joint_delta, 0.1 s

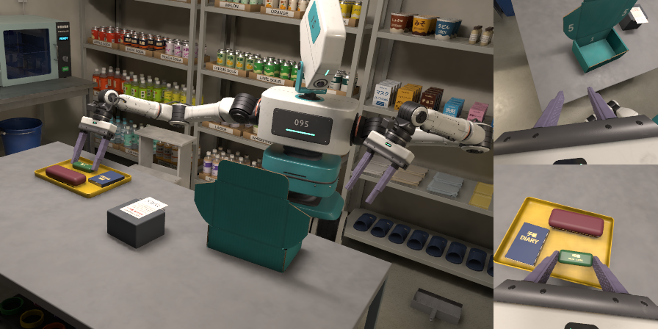R joints 143 114 -116 79 -100 81 -28, 347 -722 25, 51 -5 -86, -9 -100 0, 84. L joints 138 76 -111 123 -68 75 26, 414 244 181, 35 -36 -87, -41 -89 20, 60. Torso joints 309. Base. Camera 1672 304 718, -89 -28 -37, -34 94 9

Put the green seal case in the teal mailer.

R498498504500501503501496 B500500500
